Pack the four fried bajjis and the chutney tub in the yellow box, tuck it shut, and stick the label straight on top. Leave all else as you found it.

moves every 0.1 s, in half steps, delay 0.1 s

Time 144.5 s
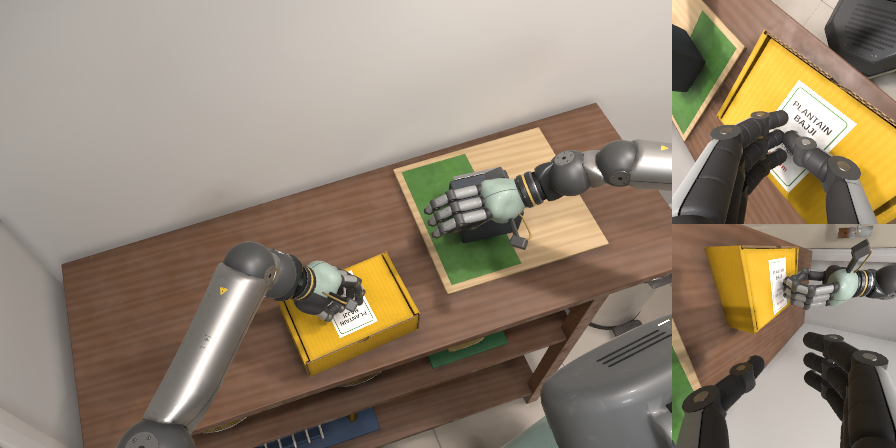C559 R533758403411542484462411475040t500470645i523528646m500528647r477528647e668707387 L489778380545587521453543423000t500508645i523495646m500493648r477497646e434709292

L495520510
L498516498
hold
hold
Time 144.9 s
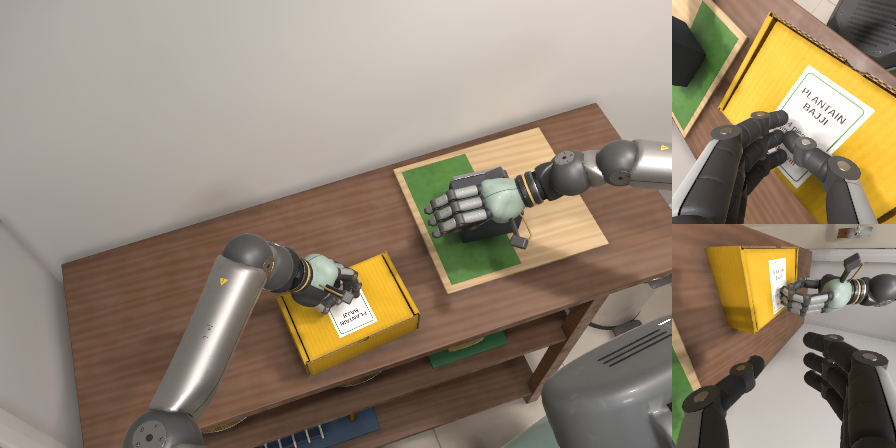C559 R533758402411542484462411475040t500470645i523528646m500528647r477528647e668706387 L488780383545587522453544423000t500508645i523495646m500493648r477497645e436710296

hold
L500484496
L495460492t500504500i500494501m500497499r500494501
L480434480t500515501i500485502m500486500r500483502
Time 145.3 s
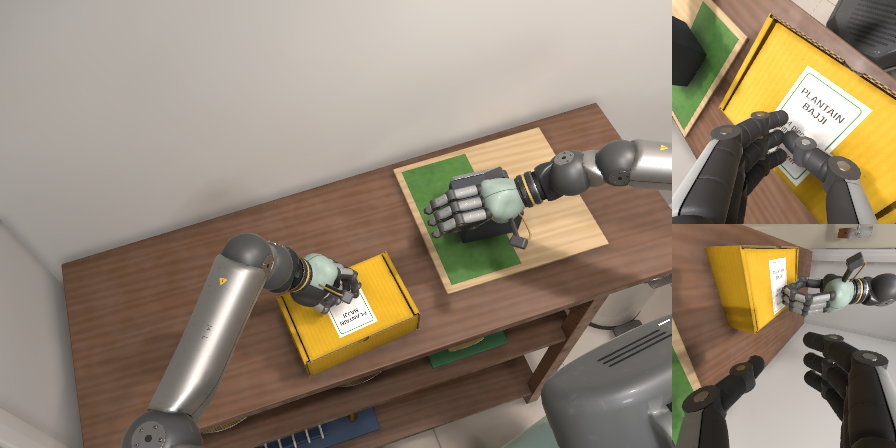C559 R533758403411542484462411475040t500470645i523528646m500528647r477528647e668707387 L487778383545587522453543423000t500508645i523495646m500493648r477497646e436709295

L460428457t500519500i500480501m500481500r500477501
L436438433t500519500i500483500m500483500r500480500e470462434
L418456417i500489499m500489499e470456414
L410464412t500507500e471458406
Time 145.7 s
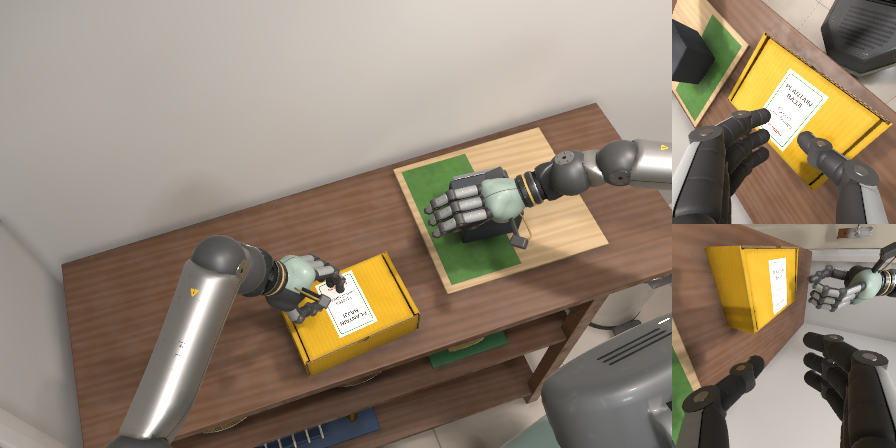C559 R533758403411542484462411475040t500470645i523528646m500528647r477528647e668706387 L477764373545587522454543423032t500525645i523476647m500476647r477476647e431702286

L410466412e482458409
L418468419t500501500e491464424
R502498498 L429472430e496466436
L447478447e500468454
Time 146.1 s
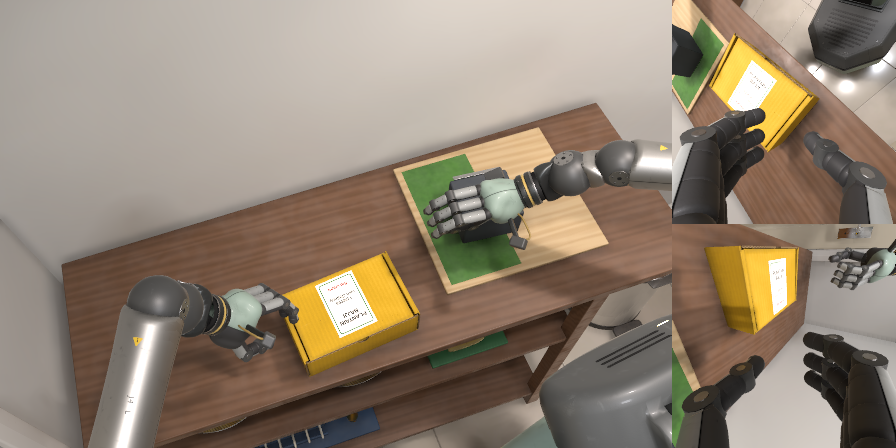C559 R533758403411542484462411475040t500470645i523528646m500528647r477528647e668706387 L458757355545586522454544423040t500530645i523472646m500472646r477472646e427694266

L465486463e504474478
L482492482
hold
hold
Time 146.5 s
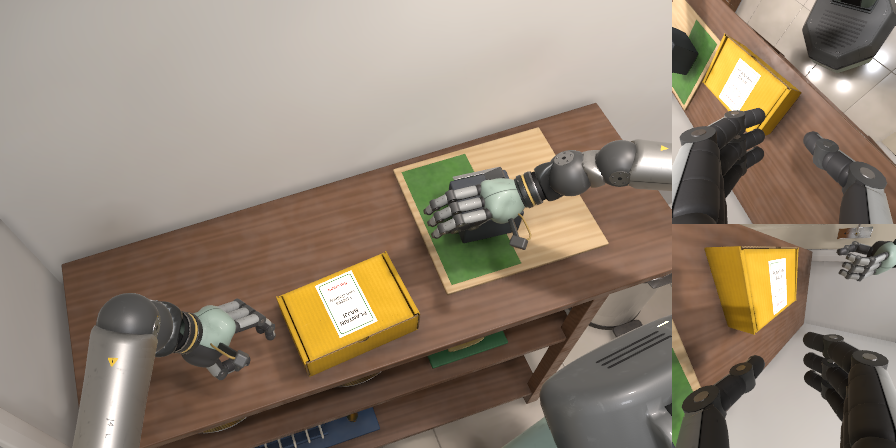C559 R533758402411543484462411475040t500470645i523528646m500528647r477528647e668707387 L451755348545586522454544423040t500530645i523472646m500472646r477472646e427689258

hold
hold
hold
hold
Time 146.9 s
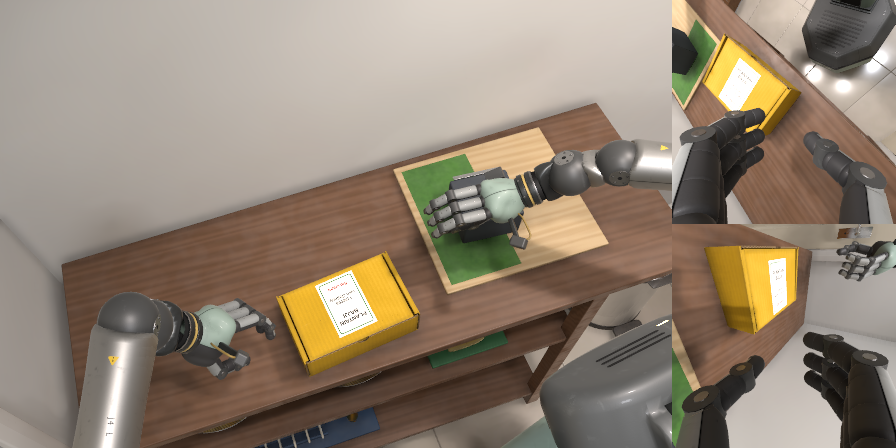C559 R533758403411542484462411475040t500470645i523528646m500528647r477528647e668707387 L451755348545587521454543423040t500530645i523472646m500472646r477472646e427689258

L502498498
hold
hold
hold
